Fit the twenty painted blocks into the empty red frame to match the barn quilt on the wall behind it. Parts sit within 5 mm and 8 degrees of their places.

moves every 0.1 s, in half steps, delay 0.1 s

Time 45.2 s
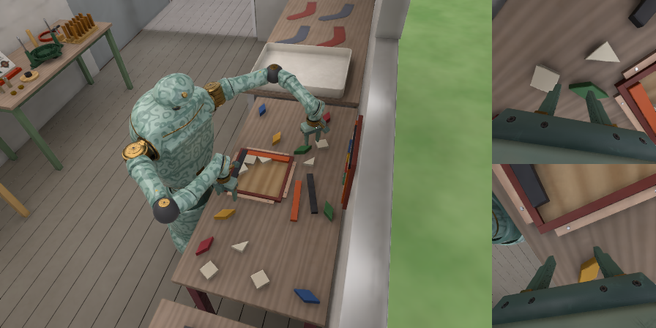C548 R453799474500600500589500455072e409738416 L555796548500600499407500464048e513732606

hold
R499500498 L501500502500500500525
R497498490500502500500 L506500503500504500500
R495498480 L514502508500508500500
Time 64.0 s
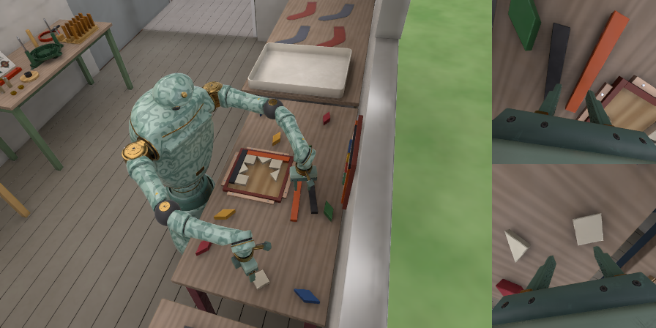C548 R476799386500600500547500412072e409742416 L536799478500600501400500500047e509738545

hold
L498500501
hold
B501500500
B503501499
B507503498
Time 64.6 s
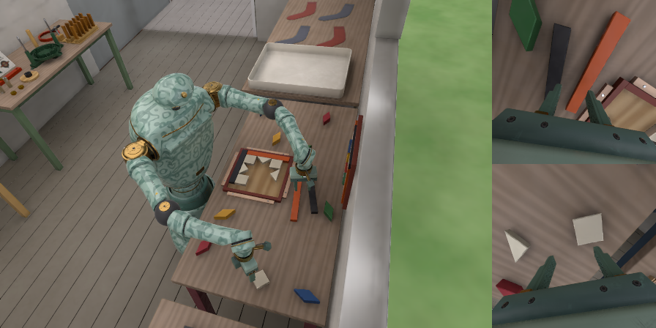C548 R476799386500600500547500412072e410742416 L536799478500600501400500500047e510738545

B511504497
R500500500500498500500 B513504497
B514505496
B515505496
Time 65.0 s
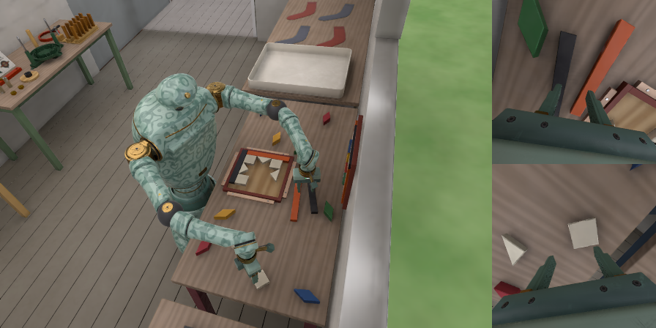C548 R479800384500600500547500412072e414743414 L541800475500600501400500501047e515738542

B515505496
B513505497
B511504497
B508503498
